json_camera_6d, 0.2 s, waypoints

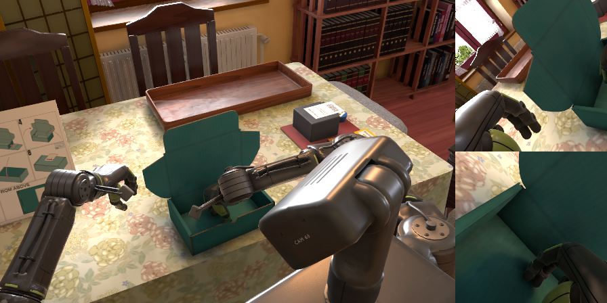R -17 174 1086, 17 73 66, -54 -50 68, 39, tips 14 19 124, 24 73 125, 7 74 126, -10 40 66, -21 39 59. L -241 111 968, 11 63 77, -20 77 -60, 28, tips 15 -25 124, 24 -68 126, 7 -68 126, -10 -40 66, -21 -39 59. Base. Camera 1544, -5 -81 -58
{"right": {"position": [-0.017, 0.174, 1.086], "rotation": [-0.826, 0.473, -0.306, -0.536, -0.495, 0.683], "gripper": 0.039, "thumb": [0.014, 0.019, 0.124], "index": [0.024, 0.073, 0.125], "middle": [0.007, 0.074, 0.126], "ring": [-0.010, 0.040, 0.066], "little": [-0.021, 0.039, 0.059]}, "left": {"position": [-0.241, 0.111, 0.968], "rotation": [0.974, 0.089, -0.210, -0.201, 0.771, -0.604], "gripper": 0.028, "thumb": [0.015, -0.025, 0.124], "index": [0.024, -0.068, 0.126], "middle": [0.007, -0.068, 0.126], "ring": [-0.010, -0.040, 0.066], "little": [-0.021, -0.039, 0.059]}, "base": [0.000, 0.000, 0.000]}

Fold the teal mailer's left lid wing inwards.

{"right": {"position": [-0.015, 0.188, 1.095], "rotation": [-0.819, 0.485, -0.308, -0.542, -0.473, 0.695], "gripper": 0.042, "thumb": [0.016, 0.019, 0.125], "index": [0.026, 0.078, 0.127], "middle": [0.007, 0.074, 0.126], "ring": [-0.010, 0.041, 0.067], "little": [-0.021, 0.039, 0.059]}, "left": {"position": [-0.231, 0.096, 1.004], "rotation": [0.976, 0.086, -0.200, -0.193, 0.768, -0.611], "gripper": 0.027, "thumb": [0.015, -0.026, 0.124], "index": [0.024, -0.068, 0.126], "middle": [0.007, -0.068, 0.126], "ring": [-0.010, -0.040, 0.066], "little": [-0.021, -0.040, 0.059]}, "base": [0.000, 0.000, 0.000]}
